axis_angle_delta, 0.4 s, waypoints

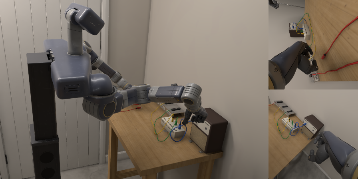R 501 -222 253, -7 20 -98, 94 34 0, 15, tips 18 26 106, 17 68 108, 6 44 74, -10 40 66, -21 39 60. L 531 391 51, 69 6 -72, -10 100 -1, 12, tips 18 -28 106, 18 -66 108, 6 -43 74, -10 -40 66, -21 -39 60. Base. Camera -156 -1070 867, 37 84 -41, 93 -37 7

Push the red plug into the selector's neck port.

right position: 0.0 0.0 0.0; rotation: 0.99 -0.10 0.01 0.1; gripper: 1.5; thumb: 0.0 0.0 0.0; index: 0.0 0.1 0.0; middle: 0.0 0.0 0.0; ring: 0.0 0.0 -0.1; little: 0.0 0.0 0.0
left position: -0.1 0.3 -1.3; rotation: 0.60 -0.30 -0.74 1.2; gripper: 1.2; thumb: -0.1 0.0 0.0; index: 0.0 0.0 0.0; middle: 0.0 0.0 0.0; ring: 0.0 0.0 -0.1; little: 0.0 0.0 0.0
base: 0.0 0.0 0.0
